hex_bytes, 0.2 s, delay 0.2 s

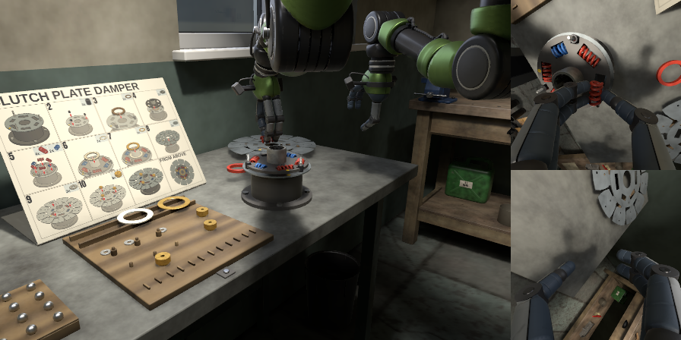R 281 199 1047, -16 79 59, -20 -61 76, 60, tips 0 -39 145, 12 38 146, -12 38 146. L 28 221 917, 5 99 -14, -37 15 92, 15, tips 0 16 146, 12 -16 147, -12 -16 147. Base. Camera 347, 0 32 95, 100 1 0

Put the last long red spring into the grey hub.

8008008008008008008518008008008008008008008008008037FC808800800800FEC800800800800800800800800800800800800
